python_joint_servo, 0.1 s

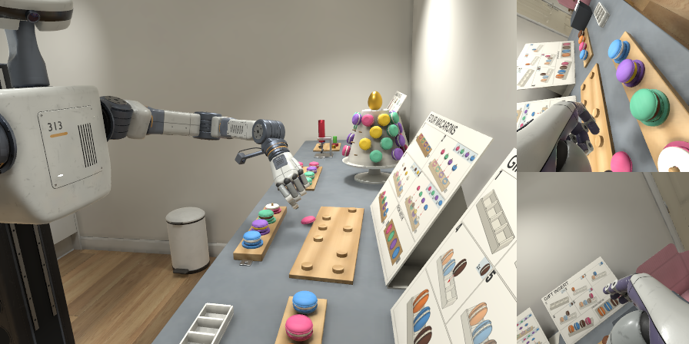R joints -7 47 76 129 -87 85 -111, 351 -446 346, 61 72 -31, 77 -63 7, 96, tips 15 -12 123, 21 106 124, 4 106 125, -13 107 122, -28 104 102. L joints 64 63 -69 105 90 -46 -52, 572 235 51, 42 5 -91, -19 98 -4, 32, tips 16 -15 108, 16 -79 108, 6 -44 74, -10 -41 65, -22 -40 59. Torso joints 598. Base. Camera 725 -673 377, -26 94 -24, 97 25 -7
right.servo_j([-0.124, 0.825, 1.334, 2.243, -1.523, 1.488, -1.939])
right.gripper.move(0.096)
right.move_thumb(0.015, -0.012, 0.123)
right.move_index(0.021, 0.106, 0.124)
right.move_middle(0.004, 0.106, 0.125)
right.move_ring(-0.013, 0.107, 0.122)
right.move_little(-0.028, 0.104, 0.102)
left.servo_j([1.115, 1.107, -1.201, 1.838, 1.562, -0.807, -0.909])
left.gripper.move(0.032)
left.move_thumb(0.016, -0.015, 0.108)
left.move_index(0.016, -0.079, 0.108)
left.move_middle(0.006, -0.044, 0.074)
left.move_ring(-0.010, -0.041, 0.065)
left.move_little(-0.022, -0.040, 0.059)
torso.move(0.598)
base.move(0.000, 0.000, 0.000)

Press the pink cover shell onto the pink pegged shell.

left.servo_j([1.091, 1.055, -1.175, 1.692, 1.700, -0.827, -1.150])
left.gripper.move(0.031)
left.move_middle(0.006, -0.044, 0.073)
left.move_ring(-0.010, -0.040, 0.065)
left.move_little(-0.021, -0.039, 0.059)
